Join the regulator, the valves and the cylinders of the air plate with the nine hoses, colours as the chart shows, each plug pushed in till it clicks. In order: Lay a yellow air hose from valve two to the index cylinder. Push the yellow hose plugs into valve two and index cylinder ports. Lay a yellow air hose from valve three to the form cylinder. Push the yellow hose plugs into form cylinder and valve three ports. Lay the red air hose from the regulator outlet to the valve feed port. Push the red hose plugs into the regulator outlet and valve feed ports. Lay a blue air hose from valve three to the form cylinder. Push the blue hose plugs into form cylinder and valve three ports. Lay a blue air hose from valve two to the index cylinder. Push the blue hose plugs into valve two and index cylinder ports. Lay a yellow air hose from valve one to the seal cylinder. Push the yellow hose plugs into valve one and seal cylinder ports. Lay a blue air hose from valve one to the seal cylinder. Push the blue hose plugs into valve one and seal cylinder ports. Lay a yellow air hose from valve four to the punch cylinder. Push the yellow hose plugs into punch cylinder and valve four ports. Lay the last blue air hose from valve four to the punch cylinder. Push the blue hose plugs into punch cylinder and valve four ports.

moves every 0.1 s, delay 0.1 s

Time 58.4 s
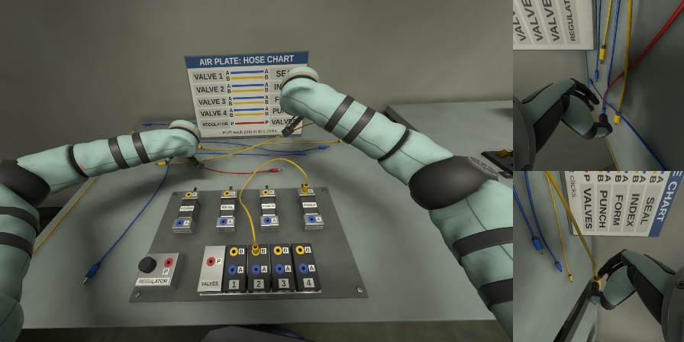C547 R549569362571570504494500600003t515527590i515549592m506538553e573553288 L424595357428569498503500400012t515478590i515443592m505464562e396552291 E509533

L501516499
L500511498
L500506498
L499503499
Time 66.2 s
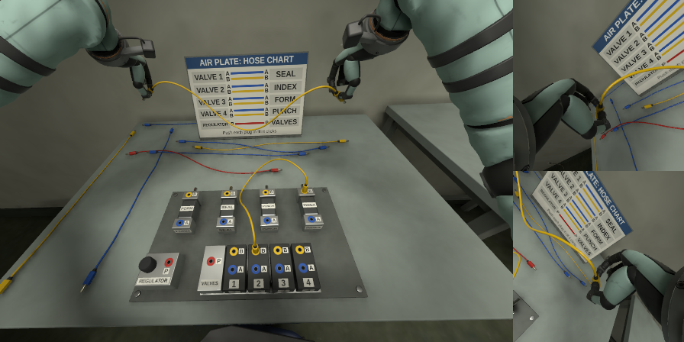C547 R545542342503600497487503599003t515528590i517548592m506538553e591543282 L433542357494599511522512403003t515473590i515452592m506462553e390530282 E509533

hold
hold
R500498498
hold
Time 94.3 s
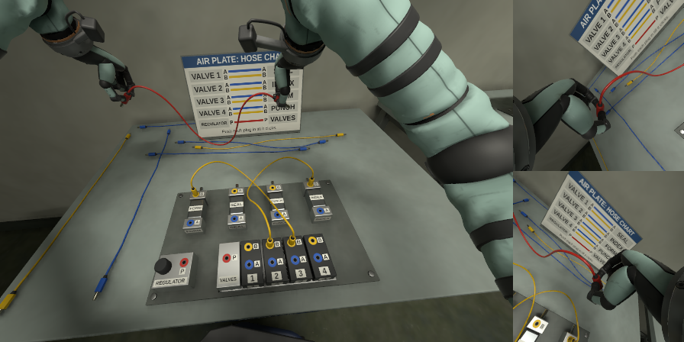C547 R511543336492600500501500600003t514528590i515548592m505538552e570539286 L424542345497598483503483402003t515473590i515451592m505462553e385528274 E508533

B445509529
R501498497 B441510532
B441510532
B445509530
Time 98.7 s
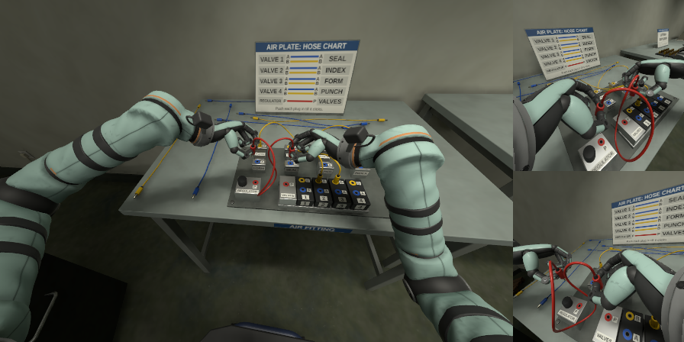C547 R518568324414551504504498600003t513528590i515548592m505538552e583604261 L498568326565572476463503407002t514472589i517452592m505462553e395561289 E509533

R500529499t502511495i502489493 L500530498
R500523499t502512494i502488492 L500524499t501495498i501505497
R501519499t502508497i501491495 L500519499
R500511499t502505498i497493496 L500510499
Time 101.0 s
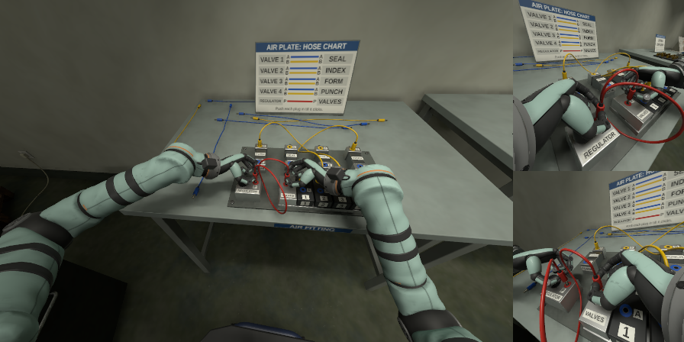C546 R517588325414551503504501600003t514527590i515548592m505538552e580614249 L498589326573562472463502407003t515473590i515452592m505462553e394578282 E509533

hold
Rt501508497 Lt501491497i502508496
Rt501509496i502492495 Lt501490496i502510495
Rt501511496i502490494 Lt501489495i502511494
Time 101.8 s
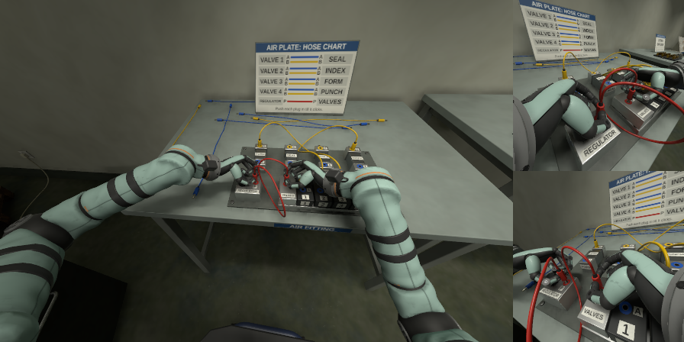C546 R517589325414551503504501600002t515528590i518547592m505538552e580615249 L498590326573562472463503407003t515472590i515452592m505462553e394579282 E509533

Ri501487492
hold
hold
R501501499 L501502499
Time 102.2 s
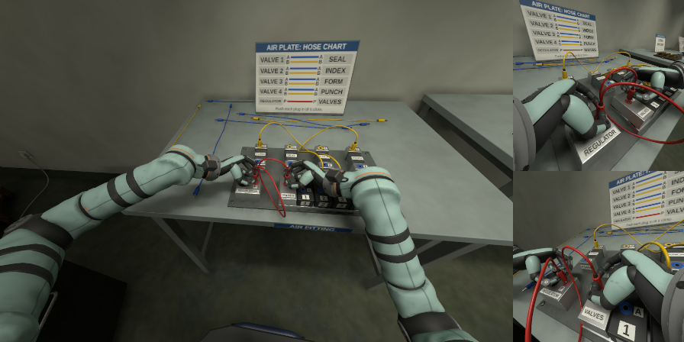C546 R517589325414551503504501600002t515528590i516548592m505538552e580615249 L498590326573562472463503407003t515472590i516452592m505462553e394579282 E509533

R501503500e496503498 L501505500
R500505500 L501507500
R500506500 L501506500
R501504500 L501505500
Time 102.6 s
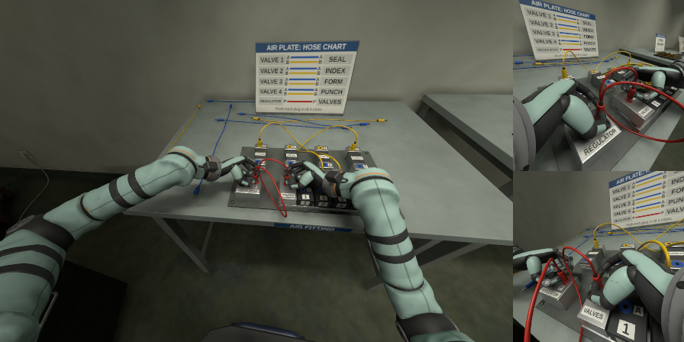C546 R517590325414551503504501600002t515528590i516548592m505538552e579615249 L499591327574562472463503407003t516472590i516452592m505462553e394579282 E509533

hold
R500503501
hold
hold
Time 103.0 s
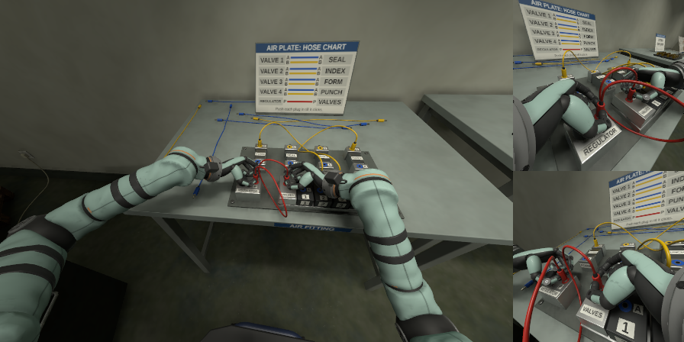C546 R517591325414551503503501600002t516528590i516548592m505538552e579616249 L499592327574562472463503407003t517472590i516452591m505462553e394580282 E509533

R501500500t500511495i501489494 L500502500
R501499500t500504498i500496498 L500500499t499489495i501510494m500500502
R500498500t500499500i499500500 Lt498496498i500502498m500501506
Ri498501500 L500499499t498501500i499496500m500500507
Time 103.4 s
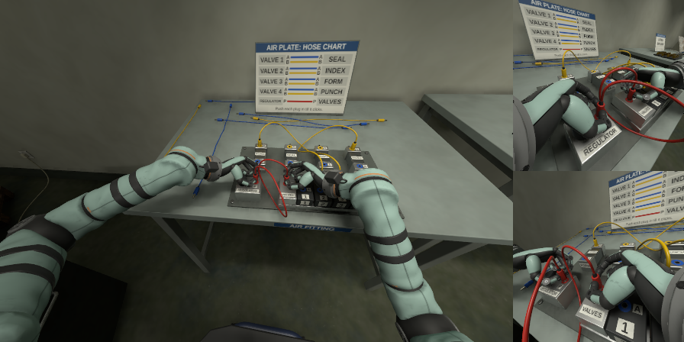C546 R517591325414551503504501600003t516527590i518547592m505538552e579615248 L499591327573562472463503407003t516473590i515452591m505462553e394579282 E509533

R500496499500500498500t500499500i500502500 L500496499t498502500i499494500m500500504
R500493499500500496500t500498500i500503500 L500493499t498502501m500500502
R500490499500500496500t500498500 L500491499m500500502
R500490499500500496500 L500489499
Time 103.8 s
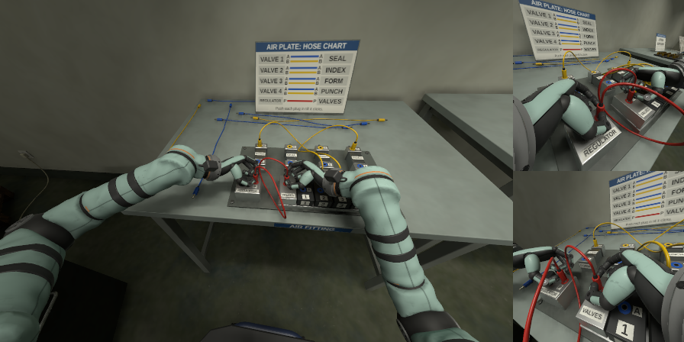C547 R517589325415553503504501600006t516525590i516550592m505538552e580614250 L499590326573562472463502407007t514475590i515447591m505463559e394579282 E509533

R500491499500500496500 L501490499m500500502
R501493499500500497500t499501500i499502500m500499504 L501492499i500501500
R501496499500500498500m500498506 Lt501499500
R500498499m500498506 Lm500500501
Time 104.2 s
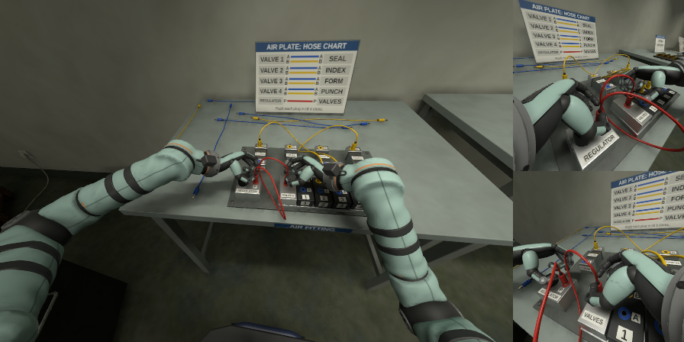C546 R517586325419558503504501600008t516524590i516552592m505538553e581611253 L499587326573562472463502407008t514475591i515446591m505463561e394576283 E509533

Rm500500505
Rm500500504
hold
hold
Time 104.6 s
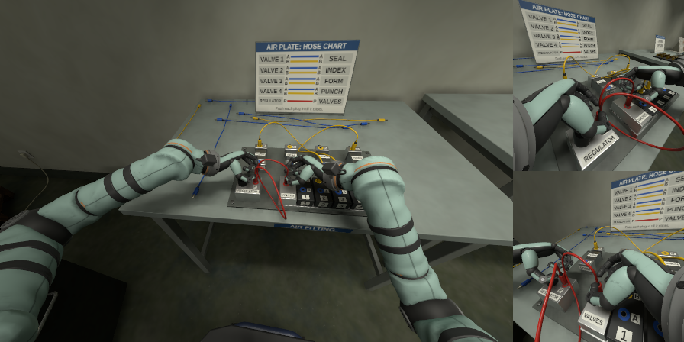C546 R517586325419559503504501600007t515525590i515553592m505536561e582611254 L499586326573562472463502407006t515474591i515447592m505464562e394576283 E509533

R501499498t500505501i500494500 L500498498t500496500i501505500
R501499497
Ri500494499 L500498498i501505500
Rt500503499i501494499 Lt500497500i500505500
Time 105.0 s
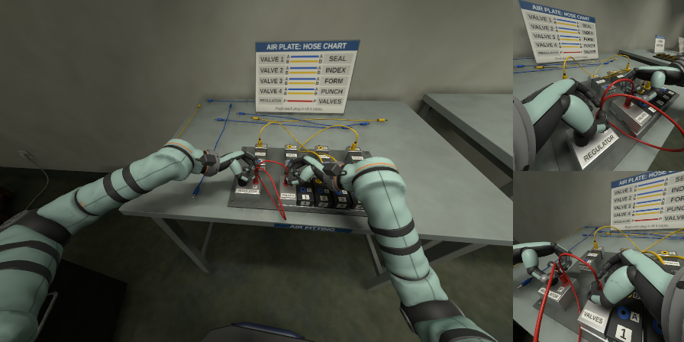C546 R517586324419559503504501600001t515529591i515548592m505536562e582611253 L498586326573562472463502407002t515471591i515450592m505463562e393576283 E509533

R501498499t500502499i501495499 Lt500503499i500505500
Rt500498500i500499500 Li501505499
Rt500502498i500497498 Lt500501499i500501499
Rt500506497i501494497m500500498 Lt500496499i500502498
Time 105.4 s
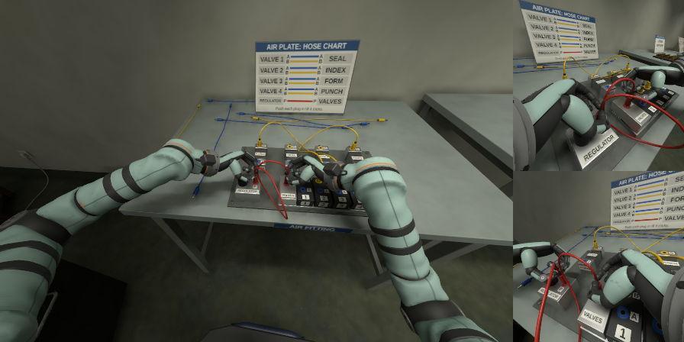C547 R518586324419559503504501600000t515529591i516545592m505536562e582611253 L498586326573562472463502407001t515473590i516456592m505463562e393576283 E509533

R500500498t501508496i502493496m500500497 L500500498t501492497i501504497m500500497
R500501497 L500501498t501491497i501506497
R500503498t500506498i500494497m500500497 L500503499t500493497
R500505500t500506497i499494497 L501506500t500492497m500500497
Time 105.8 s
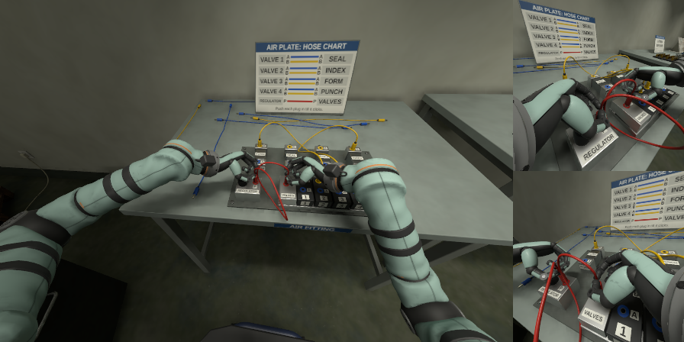C546 R517587324419559503504501600000t516531590i518544591m505536559e582611253 L498586326573562472463503407000t515471590i516455591m505463560e393576283 E509533

R500507501t500507497m500500497 L501508500i501507496
R501510502i501493496 L501509501m500500497
R501512502m500500497 L501511502t500493497m500500497
R501513502 L501513502
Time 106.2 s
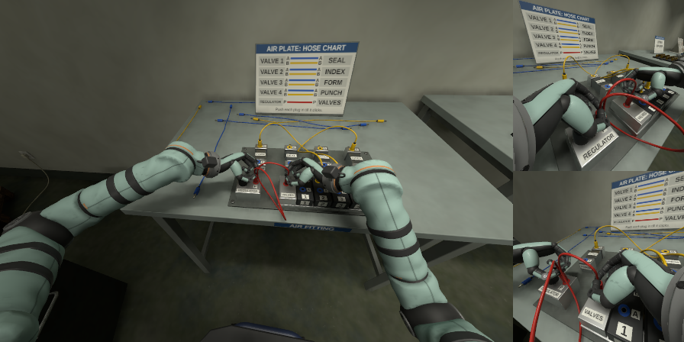C546 R517588326419558503504500600000t515531589i516544590m505536556e582612254 L499588328574562473463503407000t516470589i516455591m505463556e394578284 E509533

R501515503 L501515502
R502513503m500501499 L501513502m500499498
hold
hold
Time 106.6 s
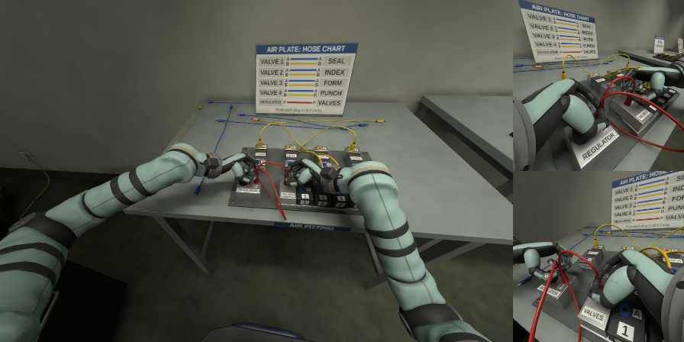C546 R517589327419558503503500600000t516531588i516544590m505537554e581613254 L499589329574562473463504407000t517470588i516455590m505463554e395579285 E509533

hold
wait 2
R503505503t500505499i501494499e497502498 L499505502t499494499i501505499
R503499503t499501501i499500501m500500503 L500499502t499499500i500500501m500501504
R502497502t499496501i499507501m500500505 L500498502t498503501i499493501m500500506
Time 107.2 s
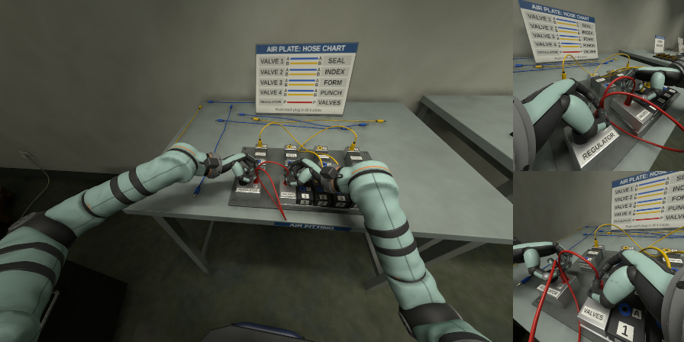C546 R517589326419559503504500600000t516531588i517544590m505537553e581612254 L499589328573562473463503407000t517470589i516455590m505462553e395579285 E509533

R502497500t498495501i498510501m500500505 L499497501t498505501i499491501m500501508
R510492498t498495501 L491492502i498492501
R519484497m500500505 L483484504t497502501i499496501
R522472497t500499500 L480472505t499501500
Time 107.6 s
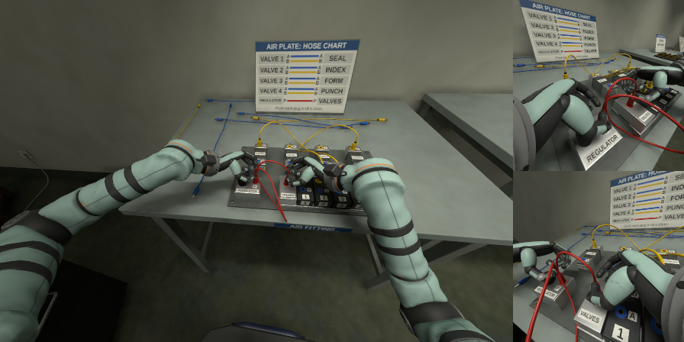C547 R519587325419559502504501600006t515526590i515553592m505537559e582611252 L497587328573562472463502407006t515475590i515448591m505464561e393576282 E509533

R521463499500499498500t500498500i499503500 L478463507501500502500t500503500i500497500
R519464509501498493500t500497500e518467526 L474464513502499507500
R517470519501497487500t500498500e512462530 L469471519503498512500t500502500
R514480524501497484500 L467481523504497515500
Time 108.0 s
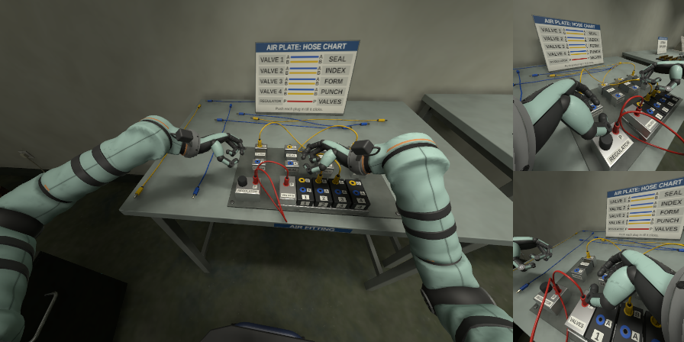C546 R528574327422563502503500600011t514523590i514556592m505537562e591601260 L487574332570566474463502407011t514477590i515444592m505464562e388564282 E509533

R510487525502497483500 L467488523504497517500
R508491524502497482500 L468492523505497518500
R507492524502498482500 L469492523505497518500
R507492525503498482500 L468492523505497518500
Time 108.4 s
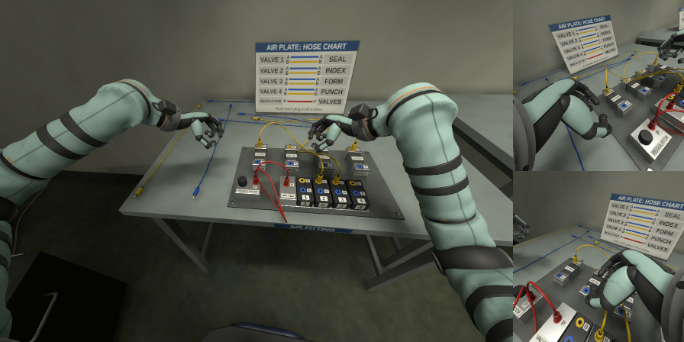C546 R534568337440580499497499600012t514522590i514557592m505537563e594585271 L472568343553582481467500406012t514478590i515444592m505464562e387553282 E509533

R508492525503497482500e487475519 L469492522505497518500
R508492524502497482500e485476517 L469492522505497518500
R507492525502497482500 L469492523504497518500
R507492525503497482500 L469492523505497518500
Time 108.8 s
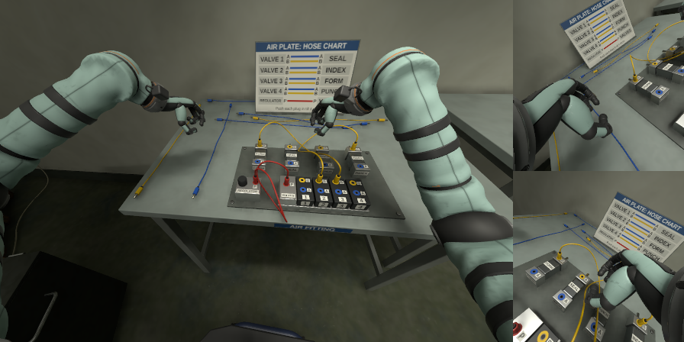C547 R538565349464593500492497600012t514522590i514557592m505537563e589572279 L457565353530595489472498404012t514478590i515444592m505464562e388547284 E509533

R507493524503497482500 L470493523505497518500
R507493524503497482500 L470493523505497518500
R507493524502497482500 L470493523505497519500
R507494524502497482500 L470493523505497519500
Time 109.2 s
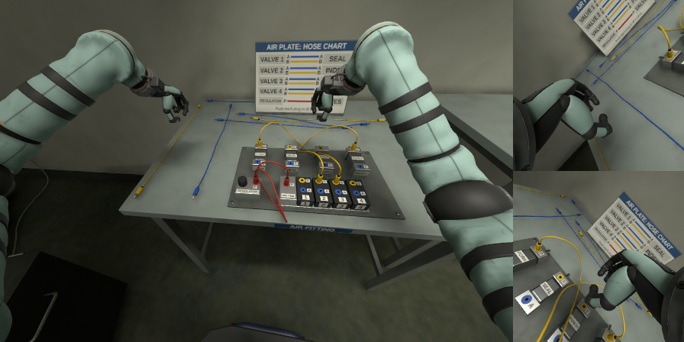C547 R542562360491600502486497599012t514522590i514557592m505537563e582561285 L442563364504600496476497403012t514478590i515444592m505464562e392543287 E509533

R506494524503497482500 L470493523505497518500
R506494523503497483500 L471494522505497517500
R506495521503497485500 L474494520505497516500
R505496516503498488500 L480495516504498513500
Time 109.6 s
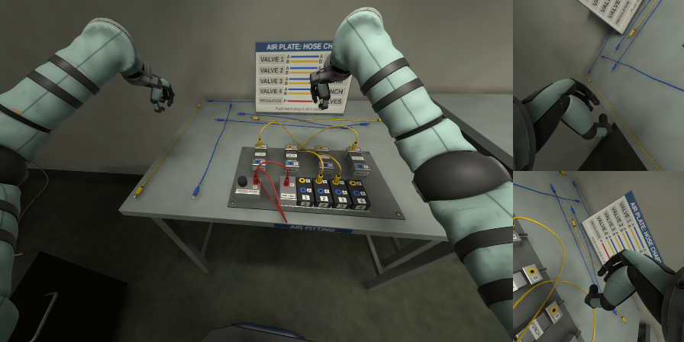C547 R545560371517598504481500598012t514522590i514557592m505537563e573550288 L427560375478598502481498402012t514478590i515444592m505464562e397541291 E509533

R504497511502498491500 L487496511503499510500
R502498505501499495500 L494498505
L499498500502500502500
R501499497
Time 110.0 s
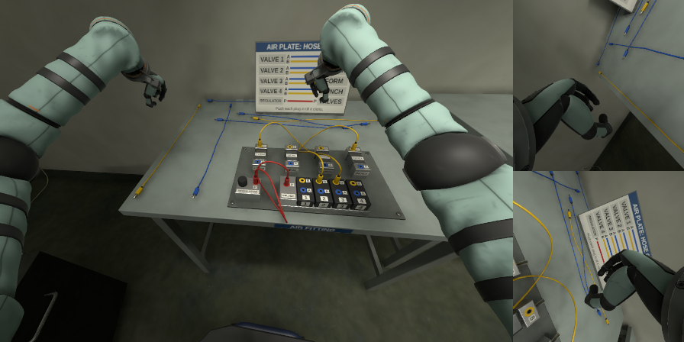C547 R547559377530595506478501598012t514522590i514557592m505537563e566544289 L420559381465593505484499401012t514478590i515444592m505464562e400540293 E509533

hold
hold
hold
hold
R501500497 L502499498
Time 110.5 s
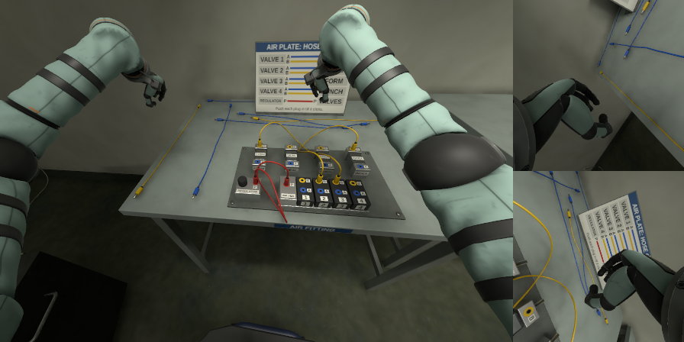C547 R547559377530595507479500598012t514522590i514557592m505537563e567544289 L420559381464593506484500401012t514478590i515444592m505464562e399541292 E509533

L502499498
hold
hold
R501499497 B503499499
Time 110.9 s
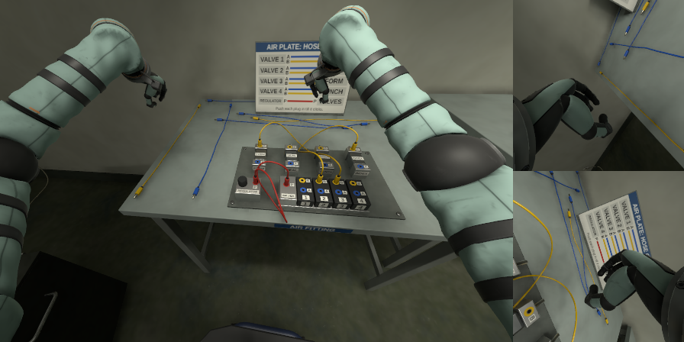C547 R548559377530595507479500598012t514522590i514557592m505537563e567544289 L420559381464593506484500401012t514478590i515444592m505464562e399541292 E509533

B510496496
R502500499500500500500 B521491491
B532487486
B541483482
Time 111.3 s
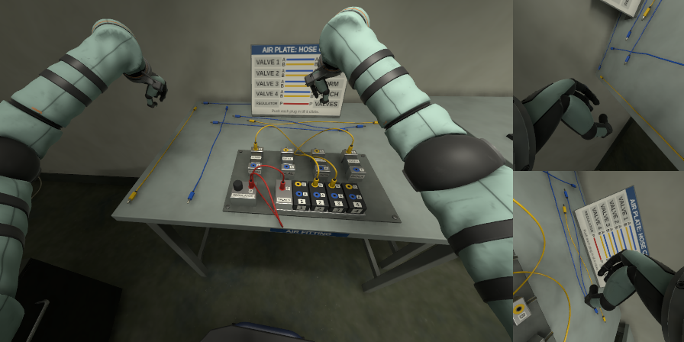C546 R548558378531595507479500598012t514522590i514557592m505537563e567545290 L421559382465593507483501401012t514478590i515444592m505464562e400541293 E509533

B547480479
B551478477
B553477476
B553477477
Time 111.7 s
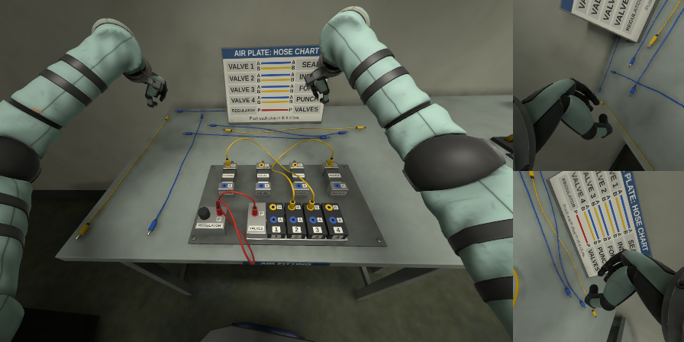C547 R548559377531595507478500598012t514522590i514557592m505537563e565545287 L420559381464593506483500401012t514478590i515444592m505464562e398541289 E509533

B549479479
B543482481
B535485484
B526489488
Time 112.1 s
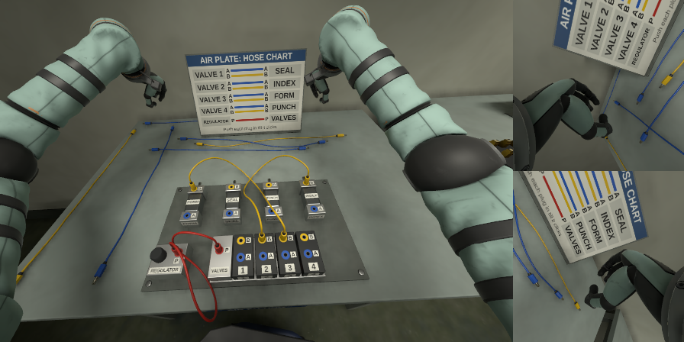C547 R547559377530595506478500598012t514522590i514557592m505537563e565544286 L420559380464593506484500401012t514478590i515444592m505464562e397540288 E508533

B515494493
hold
hold
hold
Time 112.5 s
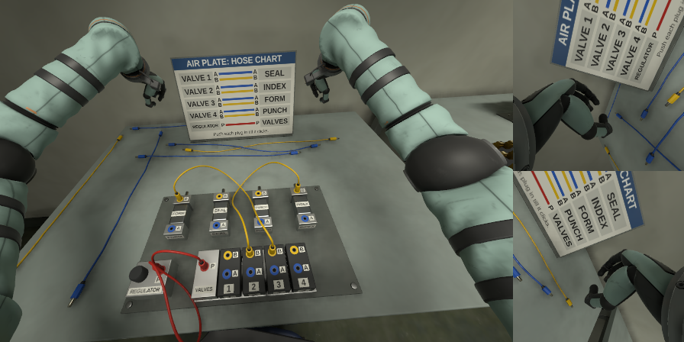C547 R547559376530595507479500598012t514522590i514557592m505537563e567545288 L420559380464593506484500401012t514478590i515444592m505464562e398540291 E508533

hold
hold
hold
hold
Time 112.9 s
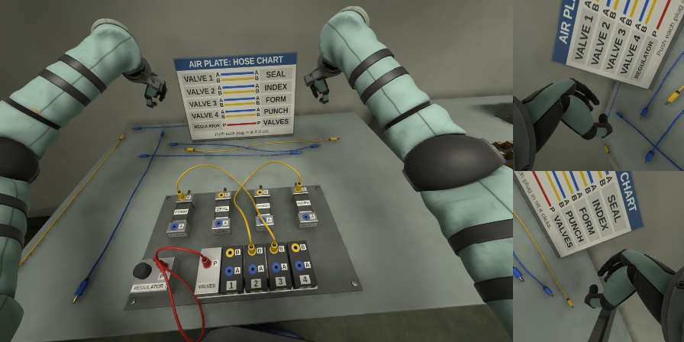C547 R548559377531595507478500598012t514522590i514557592m505537563e567545289 L420559381464593506483500401012t514478590i515444592m505464562e400541292 E509533

hold
hold
hold
R503507498501500496500 L499508501501500505500
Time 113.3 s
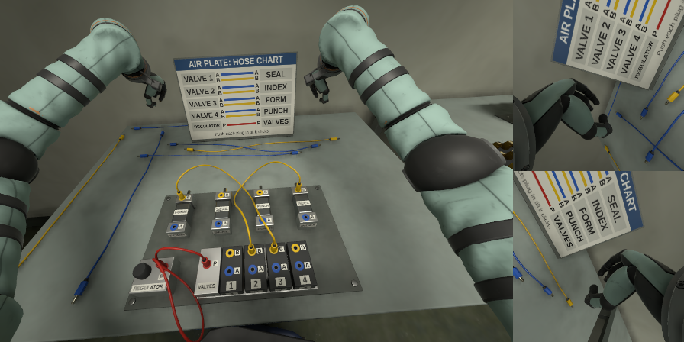C546 R548559377531595507478500598012t514522590i514557592m505537563e567545289 L420559381464593506484500401012t514478590i515444592m505464562e400541293 E509533

R504515498502500492500 L497519504502500509500
R505521498503500489500 L494529506502500513500
R506526498503500487500 L492534507503500517500
R507530498503500485500 L491539507503500519500
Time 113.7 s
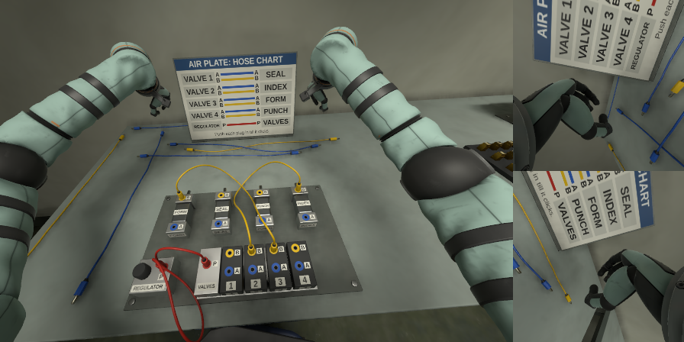C547 R550566377543590510479500598012t514522590i514557592m505537563e569550289 L417569383450586508484500401012t514478590i515444592m505464562e400544293 E509533

R507532498504500484500 L492541507503500518500
R507533498504500484500 L493542505503500514500
R507534498503500484500 L496541503502500510500
R505536498502500488500 L498534501501500505500
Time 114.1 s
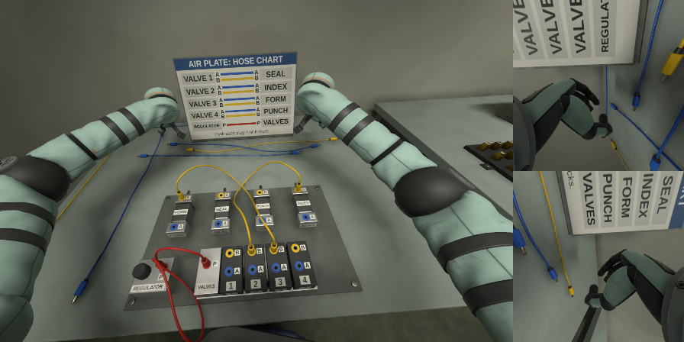C547 R553581377563576514479500598012t514522590i514557592m505537563e570559288 L413587387431572511484500401012t514478590i515444592m505464562e401553294 E509533

R503535498502500493500 L500524499
R502529498 L501512498
R501521497
R501510497
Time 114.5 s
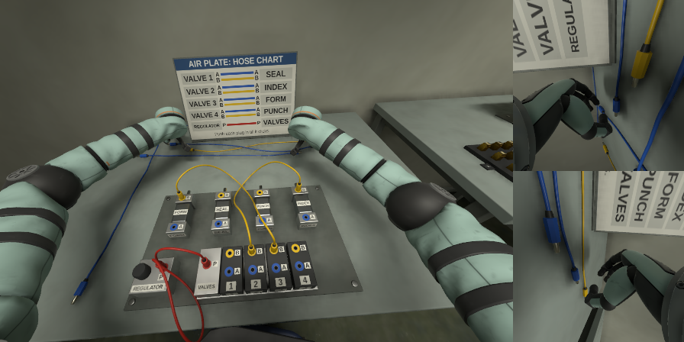C547 R554595377570569515479500598012t514522590i514557592m505537563e570567286 L413597387429570512484500401012t514478590i515444592m505464562e403559294 E509533

R501502498
hold
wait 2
L501498498500500501500
hold
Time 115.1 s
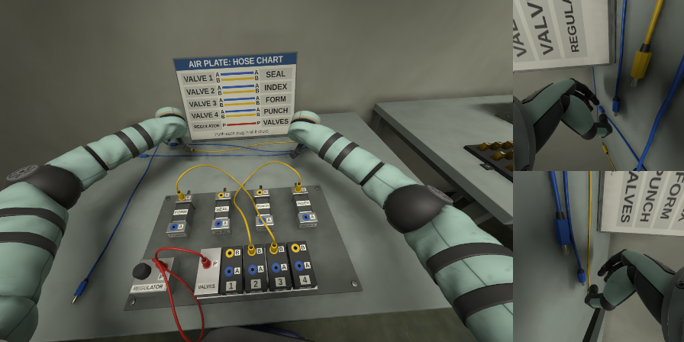C547 R554597377570570515479500598012t514522590i514557592m505537563e570569286 L413597387429570512484500401012t514478590i515444592m505464562e403559294 E509533

R502497499
hold
hold
hold
